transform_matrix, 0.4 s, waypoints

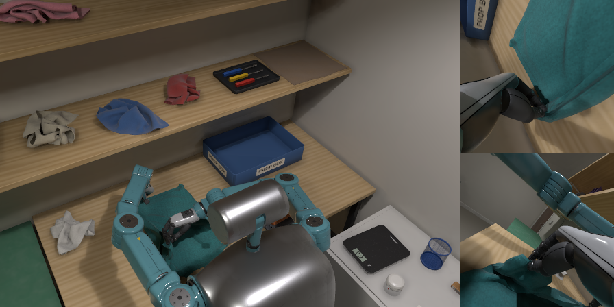R 432 119 100, 1 55 -84, 17 82 54, 0, tips 16 39 125, 22 52 126, 4 48 126. L 721 136 47, 31 54 -79, -37 83 42, 0, tips 11 -41 124, 21 -45 123, 9 -53 127. Base. Camera -444 472 1311, 63 -43 -65, -53 -84 4
right matrix: -0.985 0.171 0.006 0.432 0.147 0.824 0.548 0.119 0.089 0.540 -0.837 0.100; gripper: 0.000; thumb: 0.016 0.039 0.125; index: 0.022 0.052 0.126; middle: 0.004 0.048 0.126
left matrix: -0.879 -0.366 0.306 0.721 -0.158 0.828 0.538 0.136 -0.450 0.424 -0.786 0.047; gripper: 0.000; thumb: 0.011 -0.041 0.124; index: 0.021 -0.045 0.123; middle: 0.009 -0.053 0.127
base: 0.000 0.000 0.000

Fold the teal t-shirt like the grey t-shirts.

right matrix: -0.985 0.175 0.002 0.432 0.142 0.791 0.595 0.090 0.102 0.587 -0.803 0.069; thumb: 0.020 0.076 0.105; index: 0.018 0.027 0.113; middle: 0.005 0.035 0.118
left matrix: -0.875 -0.373 0.307 0.721 -0.133 0.797 0.589 0.128 -0.465 0.475 -0.748 0.039; thumb: 0.019 -0.075 0.107; index: 0.019 -0.028 0.113; middle: 0.005 -0.038 0.119
